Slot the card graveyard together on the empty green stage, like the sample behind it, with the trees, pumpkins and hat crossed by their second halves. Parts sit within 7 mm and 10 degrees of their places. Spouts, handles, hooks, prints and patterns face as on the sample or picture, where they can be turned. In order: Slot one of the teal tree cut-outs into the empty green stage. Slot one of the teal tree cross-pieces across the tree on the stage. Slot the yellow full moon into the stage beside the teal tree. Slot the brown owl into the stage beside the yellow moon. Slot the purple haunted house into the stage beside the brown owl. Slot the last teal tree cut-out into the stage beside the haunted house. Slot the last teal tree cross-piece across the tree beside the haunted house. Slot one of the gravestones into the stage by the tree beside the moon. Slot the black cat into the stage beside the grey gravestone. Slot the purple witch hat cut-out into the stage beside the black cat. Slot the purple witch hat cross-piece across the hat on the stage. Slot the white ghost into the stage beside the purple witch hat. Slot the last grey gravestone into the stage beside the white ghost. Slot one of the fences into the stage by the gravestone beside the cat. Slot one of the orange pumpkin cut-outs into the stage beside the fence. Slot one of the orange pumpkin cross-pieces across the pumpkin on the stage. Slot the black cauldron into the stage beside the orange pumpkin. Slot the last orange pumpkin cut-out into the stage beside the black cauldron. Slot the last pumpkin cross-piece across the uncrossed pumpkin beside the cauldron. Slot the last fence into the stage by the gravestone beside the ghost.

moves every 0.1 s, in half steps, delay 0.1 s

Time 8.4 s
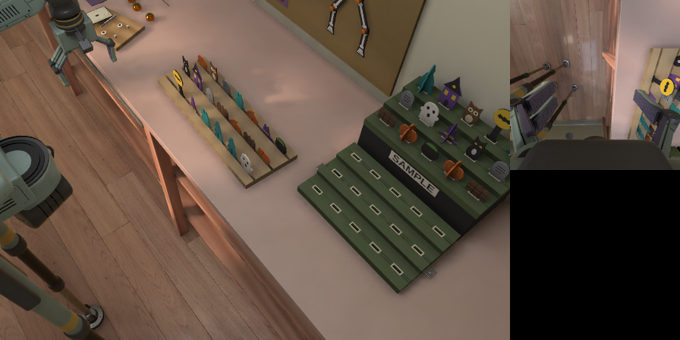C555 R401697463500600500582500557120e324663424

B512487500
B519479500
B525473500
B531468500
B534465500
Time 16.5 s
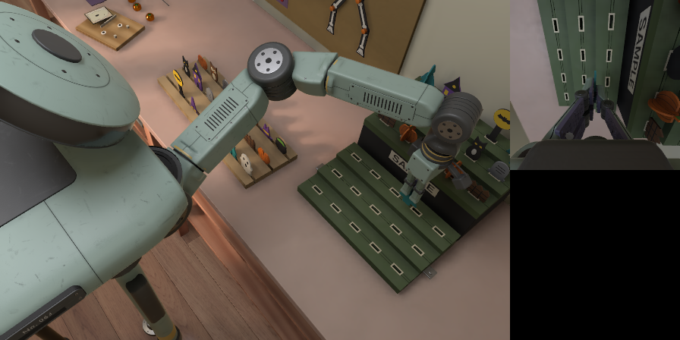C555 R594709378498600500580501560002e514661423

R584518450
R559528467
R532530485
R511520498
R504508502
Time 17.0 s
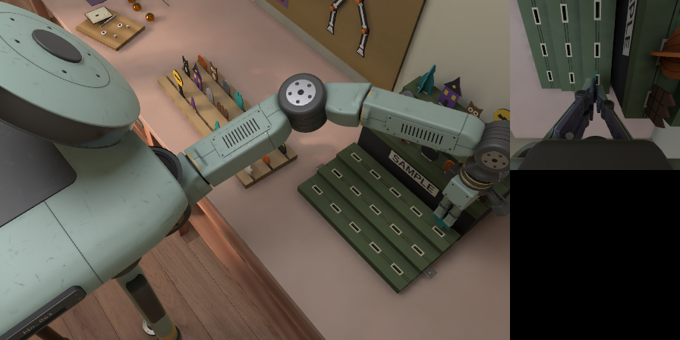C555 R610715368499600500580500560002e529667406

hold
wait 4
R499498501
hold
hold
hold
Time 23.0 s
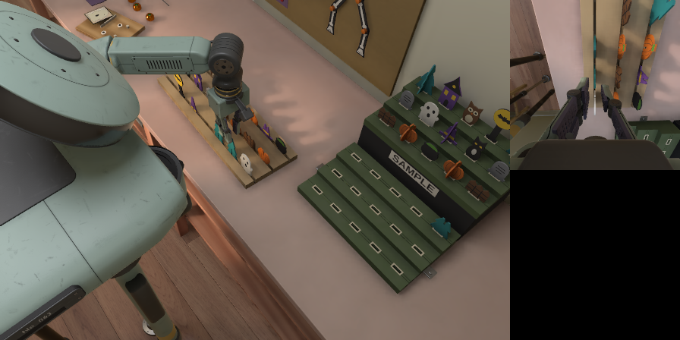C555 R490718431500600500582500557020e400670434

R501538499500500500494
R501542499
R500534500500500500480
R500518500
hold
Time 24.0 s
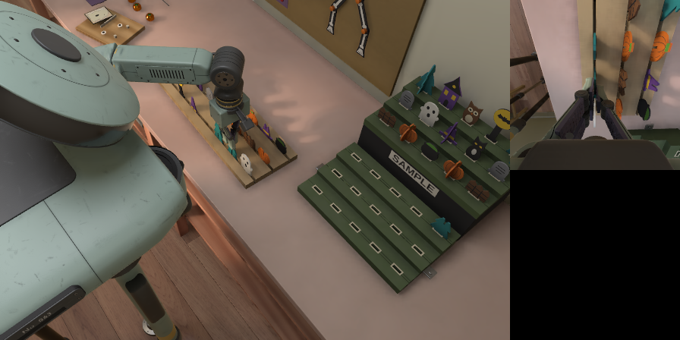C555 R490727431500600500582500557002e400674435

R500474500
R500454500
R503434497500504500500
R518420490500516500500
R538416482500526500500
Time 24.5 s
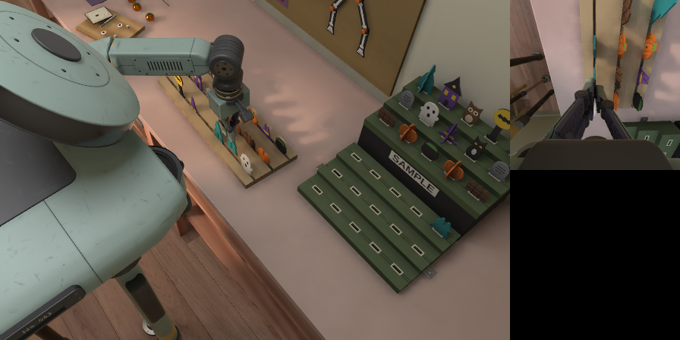C555 R490717431500600500583500556002e401670434

R561428470499530501500
R579450459499530501500e590454532
R594466452500532500500e606456532
R598480448500532500500e609464529
R599490449499532499500e612472524
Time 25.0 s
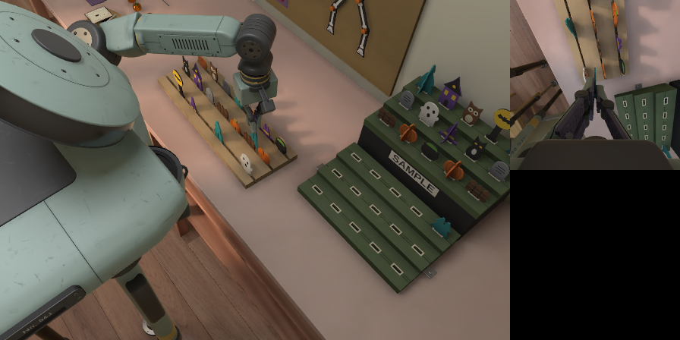C555 R510700421499600500596501530002e428657443

R598494451500532497500e620498527
R599494449500532497500e629516527
R599496449499530499500e627508513
R596496452499530499500
R597494449500532497500
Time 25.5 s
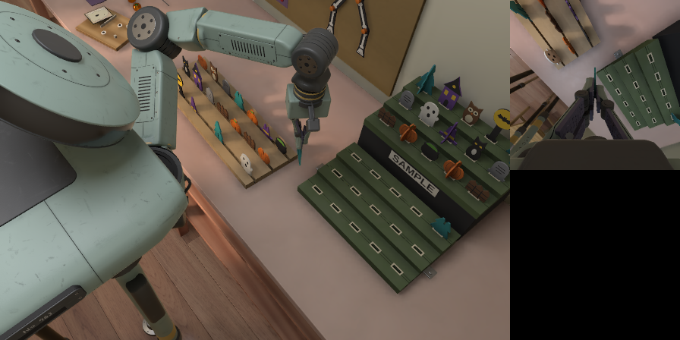C555 R534698409499600500600501504002e455656447

R598496451500530497500
R598496451501530499500
R598494451501530499500
R598494451500530497500
R596496452500530497500
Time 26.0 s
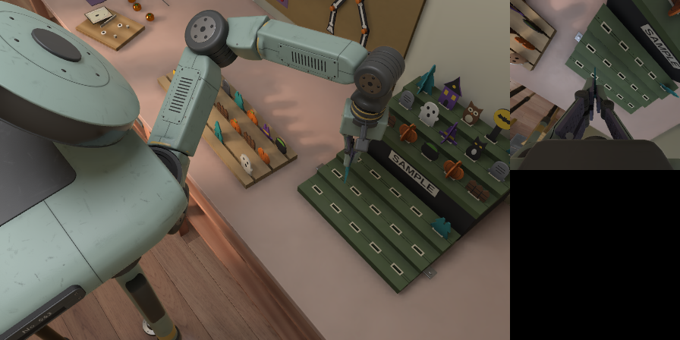C555 R560696394499600500597501475002e486655440

R596496452499530499500
R598496453500530497500
R599496452500532497500
R601496451500532497500
R596500452500530497500
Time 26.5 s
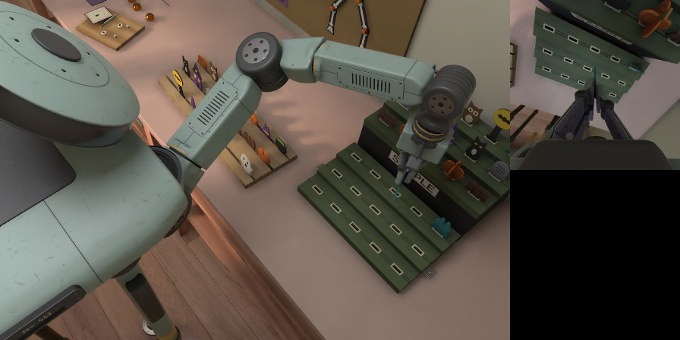C555 R587695380499600500585501448002e512658424

R593508455500530497500
R589518459501530499500e561512409
R567528470501530499500e541514432
R538532485502528496500e520514471
R516522500500518497500
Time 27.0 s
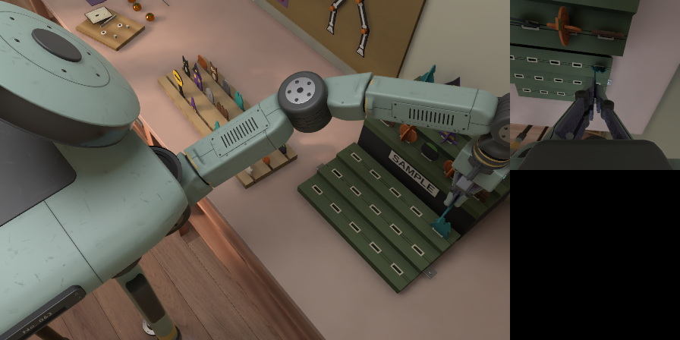C555 R610698368498600500567501426002e530661400

R504508502
hold
hold
R498514504
R497528503
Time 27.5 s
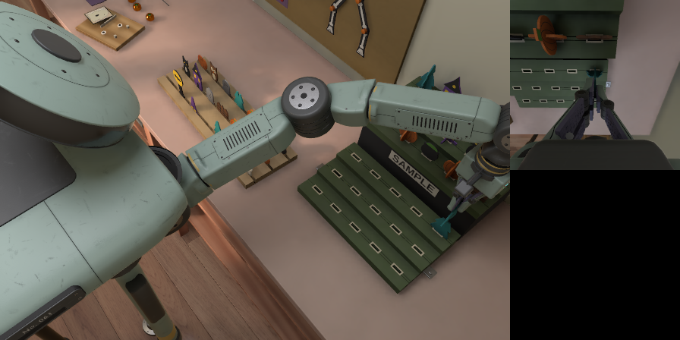C555 R612701368500600500561500420002e531663400

R499534501
R499530501
R500532503
R501534501
R500534500
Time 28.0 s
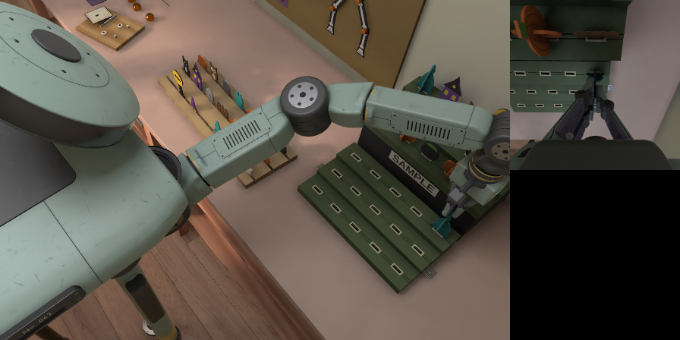C555 R611709368500600500561500421002e530666403

R500532500
R500528500
R500526500
R500510500
R500508500
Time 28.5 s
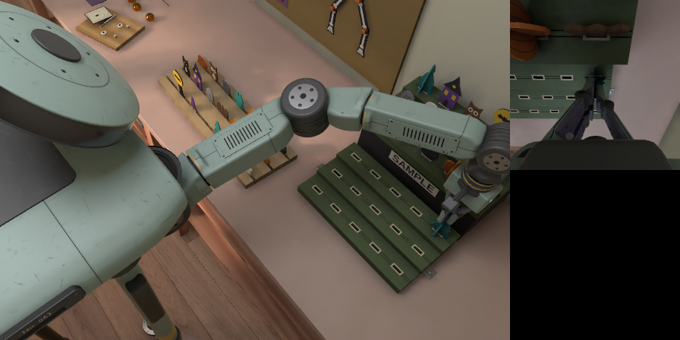C555 R611715368500600500561500421002e531669405

R500506500
hold
hold
R500504500500500500510
R500502500500500500514
R500500500
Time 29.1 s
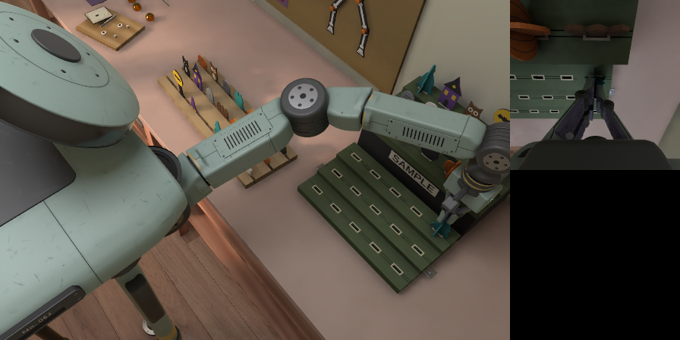C555 R611715368500600500561500421004e531669405

hold
hold
R500494500
R500472500
R496448504
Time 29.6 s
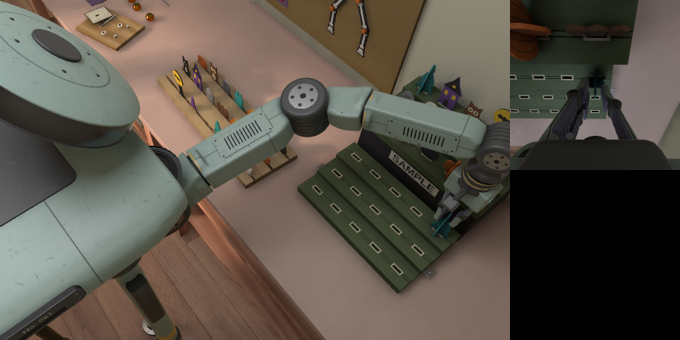C555 R611714368500600500561500421020e530669405

R467440524500490500500
R438450547500480500500
R417468563500476500500
R410486567500476500500
R407498567500476503500
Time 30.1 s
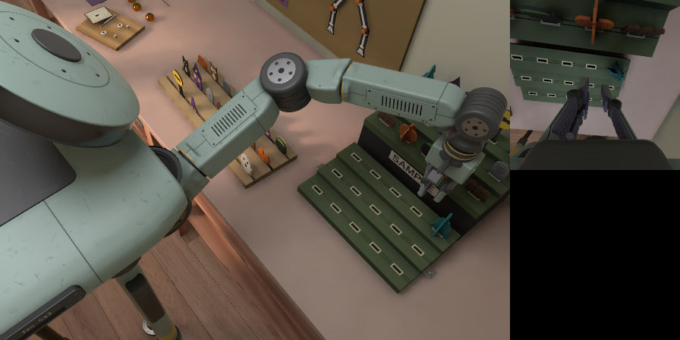C555 R595702380501600500573499431020e516661421

R407500570500476503500
R407502570499476501500
R405502568499476501500
R405502568500476503500e402490552
R408502568500476503500e398490545
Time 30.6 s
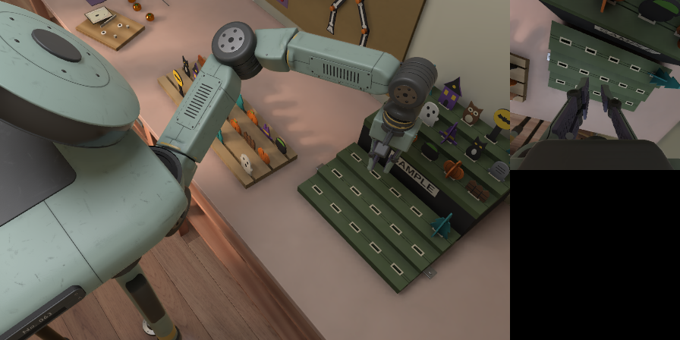C555 R573702397501600500585499447020e496659437

R407502567500476503500
R405504568500476503500
R405504568499476501500
R407502570499474501500
R407502570500474503500
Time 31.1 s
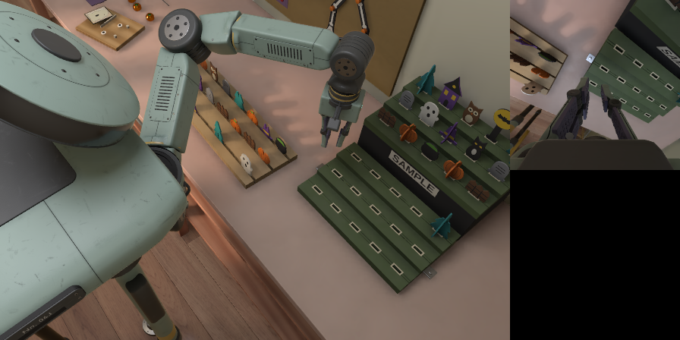C555 R545703417501600500595499470020e461659448

R408502565500476503500
R407502567501476501500
R408502568500476500500e394510489
R408502568499476501500
R405502568500476503500
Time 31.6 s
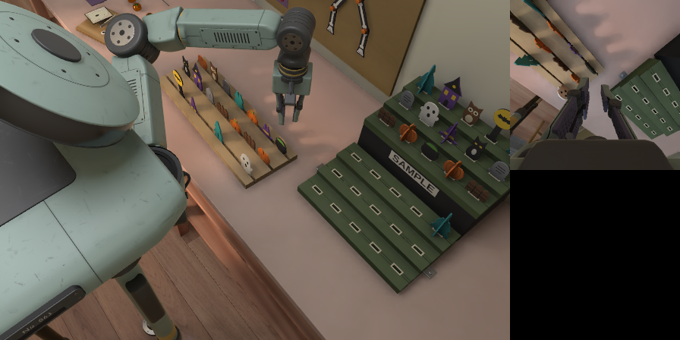C555 R523703434501600500599499490020e438662448

R410502567501478501500
R411502566501478501500
R410502567500476503500
R408502568500476503500e423494456
R410502567500476500500e428480446
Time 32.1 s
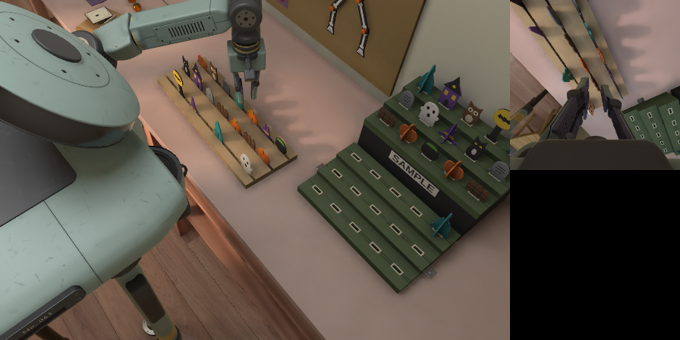C555 R497704452500600500599500512020e413667441

R410500567500476500500e438492454
R407500570501476501500e447504461
R410502567501476501500
R411504566501476501500
R411506566501478501500
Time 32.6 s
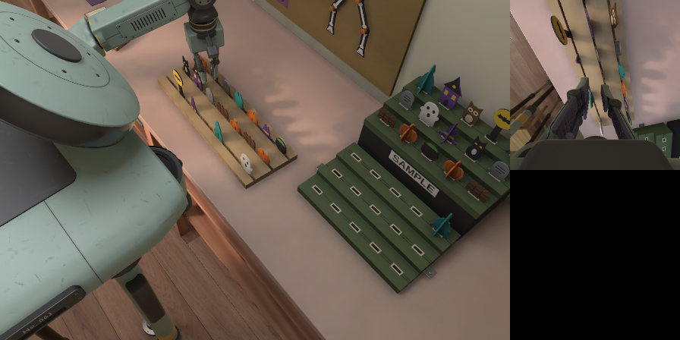C555 R472704470500600500594500534020e397667430

R411514566501478501500e474486467
R419522559501476501500e478482469
R441528542501476501500e484498482
R470534524500478500500
R489524512500486500500
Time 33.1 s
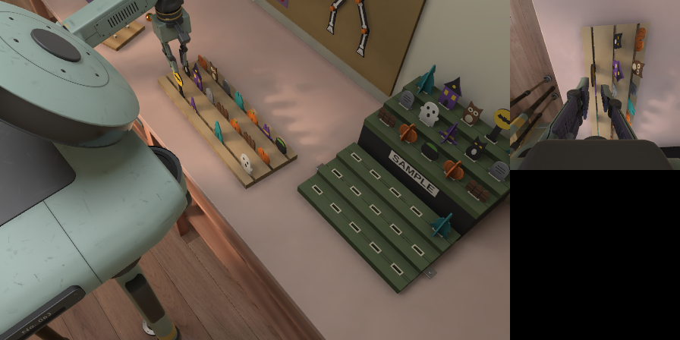C555 R452709485500600499584500554020e390667423

hold
hold
R501500499
hold
hold
hold
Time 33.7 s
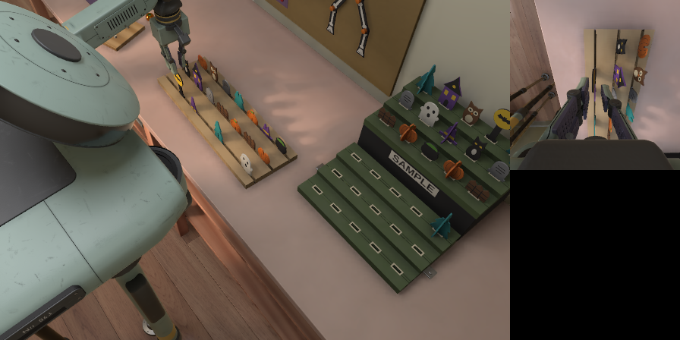C555 R452711486500600500582500557020e389668423

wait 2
R500526500
R500548500500500500494
R500552500
R500542500501500501481
R500522500
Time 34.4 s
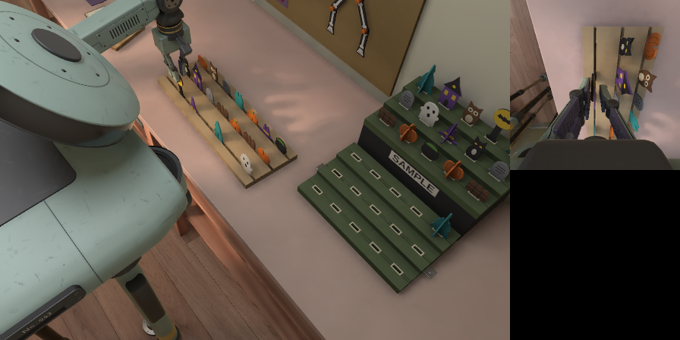C555 R452720486500600500582500557012e388672423

hold
hold
hold
hold
R500498500
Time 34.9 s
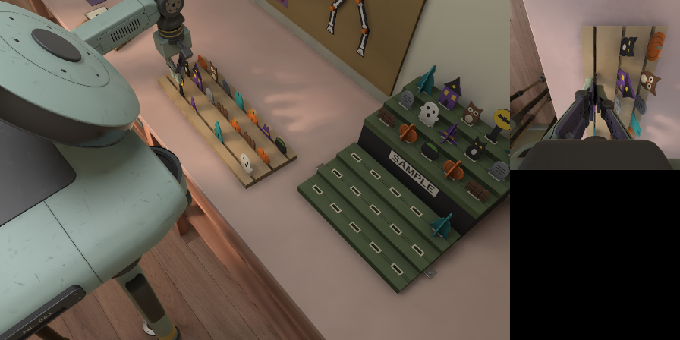C555 R452722486499600500582500557002e388673423

R500488500
R500472500
R501450499
R506434495
R528430480
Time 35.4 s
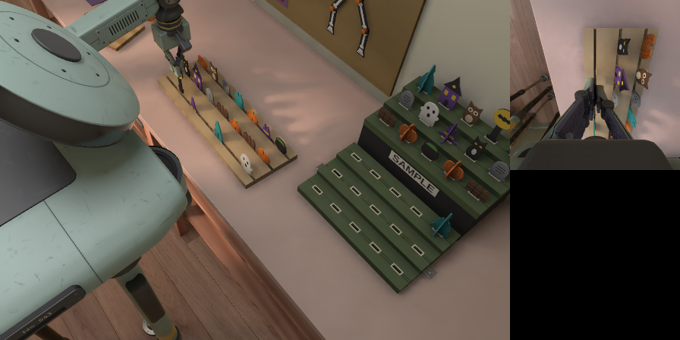C555 R452714485500600500582500557002e389670423

R554434465
R577452448500498500500
R587474439
R592490435
R593496436e536502535
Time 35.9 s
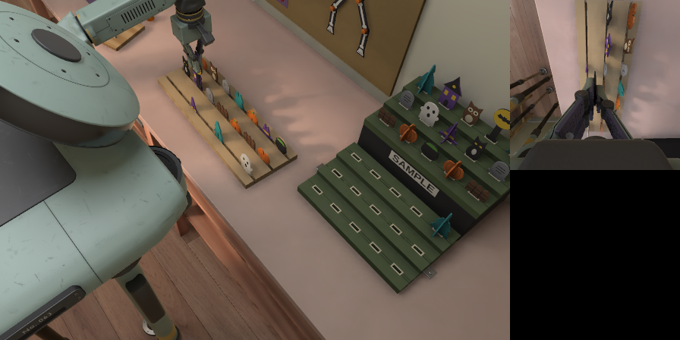C555 R469701473499600501581500558002e395661425

R593500436e539506538
R593500436e547496535
R593500436e558506545
R593500436e564504545
R592502437499498499500
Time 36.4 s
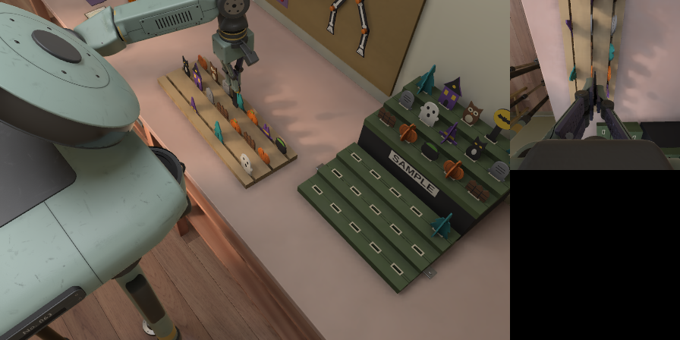C555 R495701456499600501581500558002e407660435

R595500435
R595500435
R593500436e590502535
R590500439e592508534
R592500437e596496521
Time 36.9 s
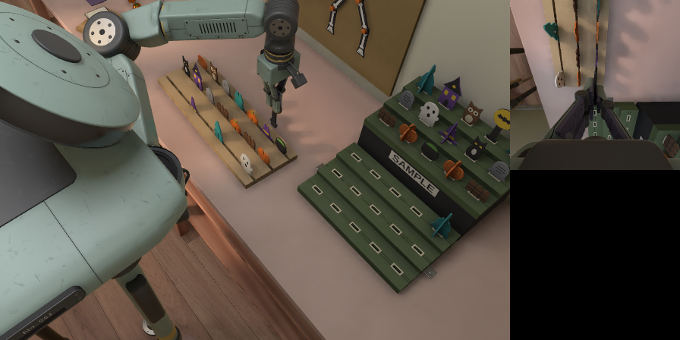C555 R520701438499600500581500559002e429656443

R593500433e605504519
R595500435e608508513
R592500437499498499500
R590498439e605502495
R592498437e611516492
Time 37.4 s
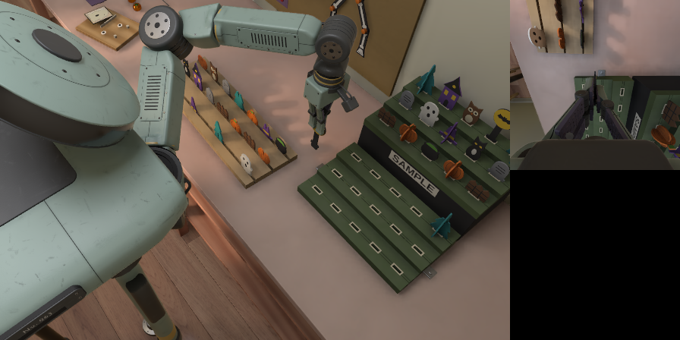C555 R545701421499600500580501560002e458656447

R592502437e607510482
R590502436
R593498436
R593500436500498497500
R593500436
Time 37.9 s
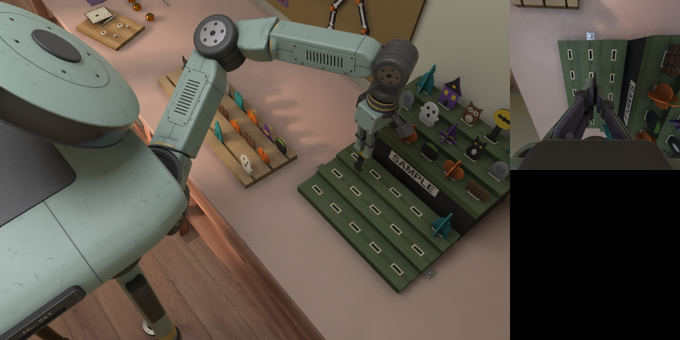C555 R570701403499600499580501560002e487657440

R592500437
R593504439
R593512439
R586520443
R562530458
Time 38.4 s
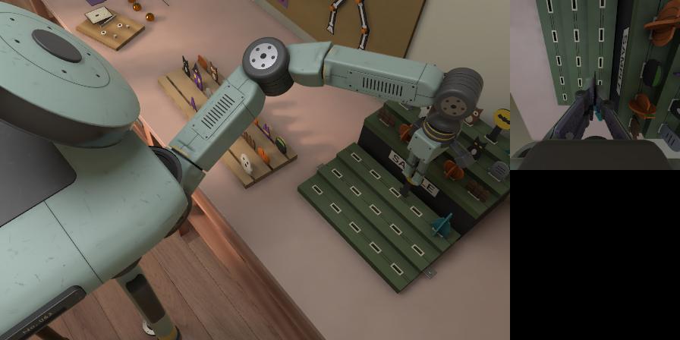C555 R595702386499600499580501560002e512659424

R535534479501498499500
R513522497
hold
hold
R500500503
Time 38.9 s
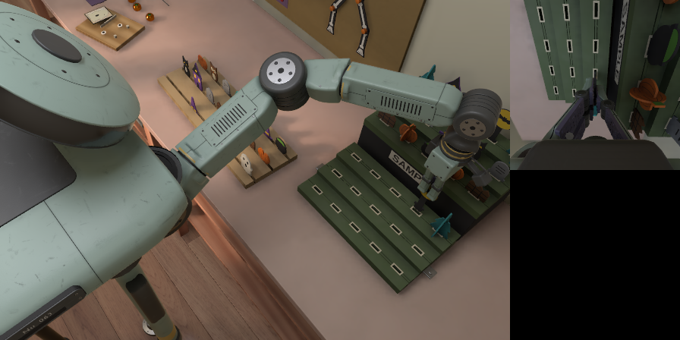C555 R601708381500600500579500561002e520662417

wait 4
R499500501
hold
hold
hold
R501508499
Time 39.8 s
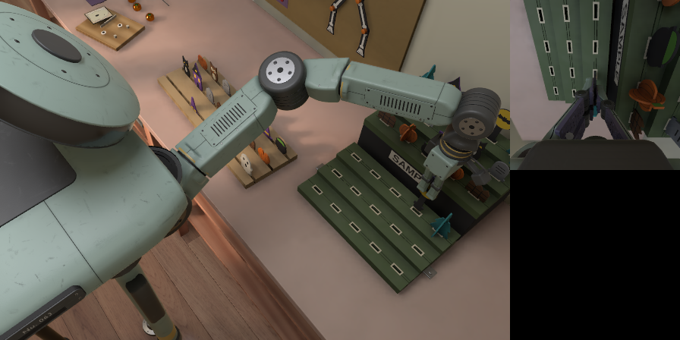C555 R601708381500600500579500561002e520662417

R503516497
R503524497
R501526499
R500526500
R500522500
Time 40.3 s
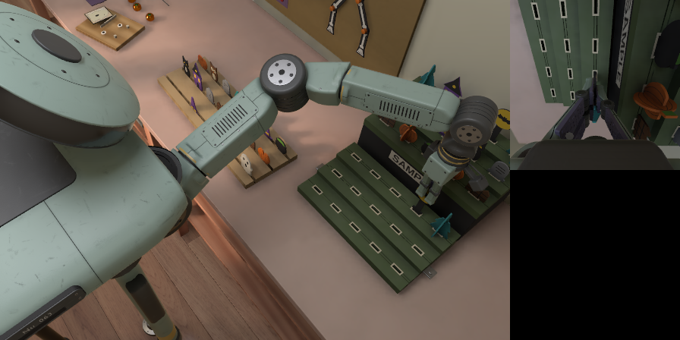C555 R602713381500600500579500561002e520664418

R500510500
R501504501
R501502501
hold
hold
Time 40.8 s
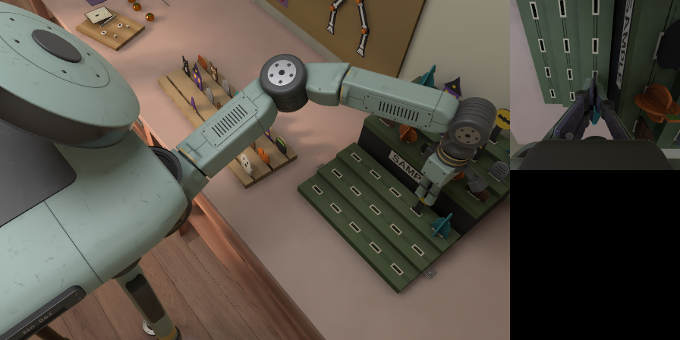C555 R602714381499600500579500561002e520665418

R500500500500500500510
R500500500500500500514
hold
hold
hold
R500494500
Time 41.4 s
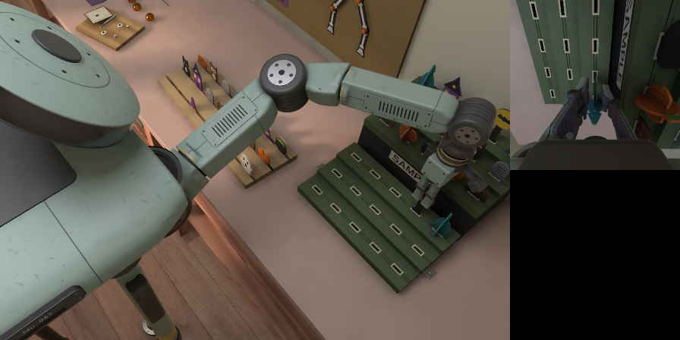C555 R601714381499600500579500561020e520665418

R500472500
R497450503
R476442521
R455446543
R437466561
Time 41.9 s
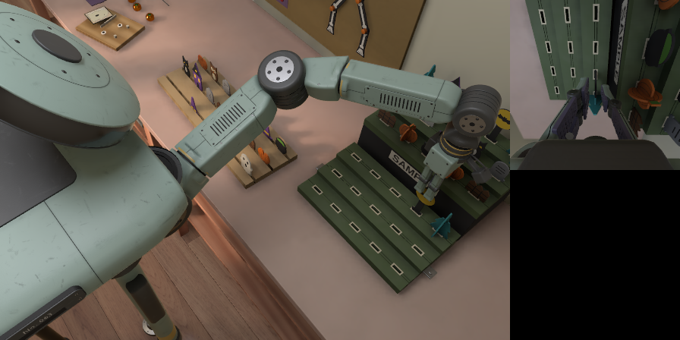C555 R599705383500600500579500561020e518661418

R426488571500502500500
R422502575
R422508575
R422510575
R420512576
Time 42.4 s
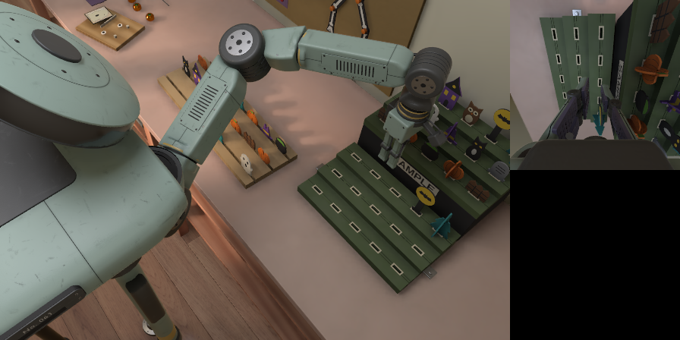C555 R580701401501600500580499560020e498658435

R420510576
R422510575
R422512575499502501500
R420510576
R422510575
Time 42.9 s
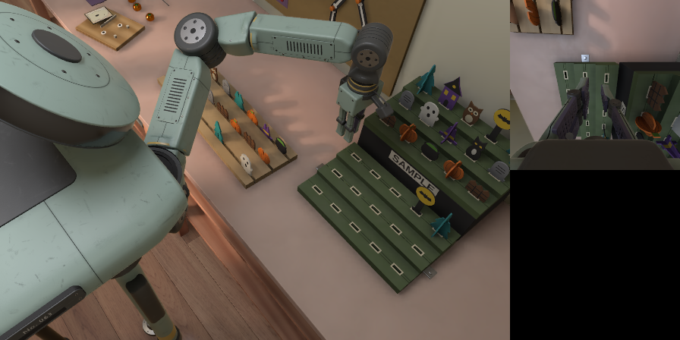C555 R556704424501600500580500560020e468662448

R423510573
R423510573
R422510575501502501500
R422508575
R422510575
